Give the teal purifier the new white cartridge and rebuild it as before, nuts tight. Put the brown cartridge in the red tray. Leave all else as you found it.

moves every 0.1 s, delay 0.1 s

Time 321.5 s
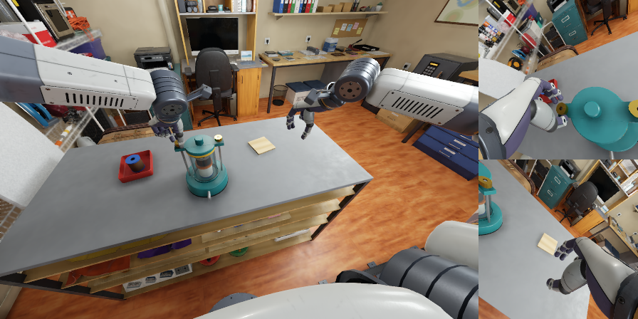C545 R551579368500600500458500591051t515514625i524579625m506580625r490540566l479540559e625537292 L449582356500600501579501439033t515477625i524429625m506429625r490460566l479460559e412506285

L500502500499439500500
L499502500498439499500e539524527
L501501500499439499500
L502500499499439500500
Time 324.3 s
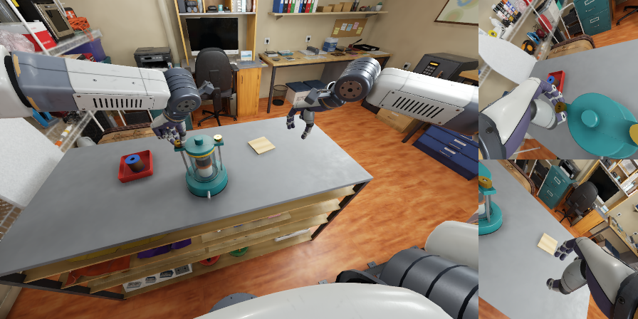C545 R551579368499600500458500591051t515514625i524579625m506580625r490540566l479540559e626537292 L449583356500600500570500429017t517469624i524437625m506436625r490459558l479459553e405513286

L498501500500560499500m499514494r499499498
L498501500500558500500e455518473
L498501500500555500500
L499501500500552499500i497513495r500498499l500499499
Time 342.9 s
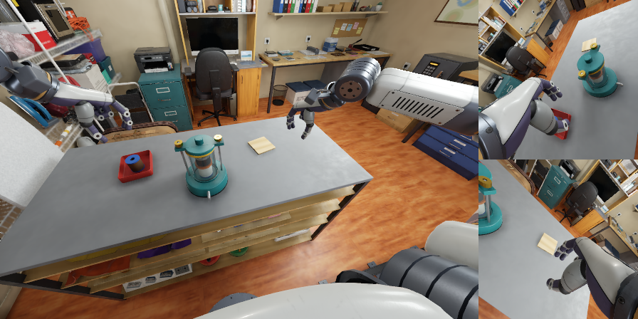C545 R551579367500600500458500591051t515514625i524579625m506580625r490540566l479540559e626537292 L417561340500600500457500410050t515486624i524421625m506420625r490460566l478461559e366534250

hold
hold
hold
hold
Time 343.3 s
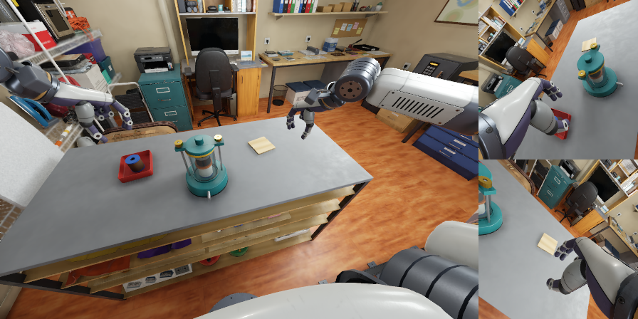C545 R551579367500600500458500591051t515514625i524579625m506580625r490540566l479540559e626537292 L417561340500600500457500410050t515486624i524421625m506420625r490460566l478461559e366534250

hold
hold
hold
hold
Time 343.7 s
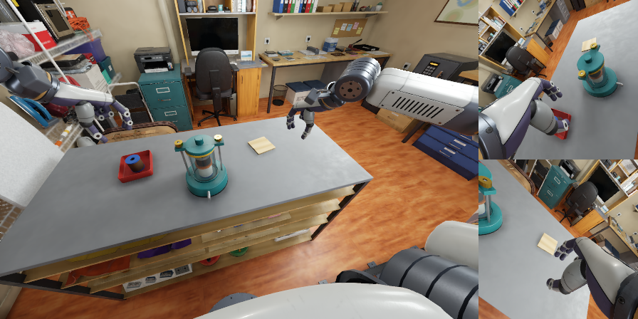C545 R551579367500600500458500591051t515514625i524579625m506580625r490540566l479540559e626537292 L417561340500600500457500410050t515486624i524421625m506420625r490460566l478461559e366534250

done
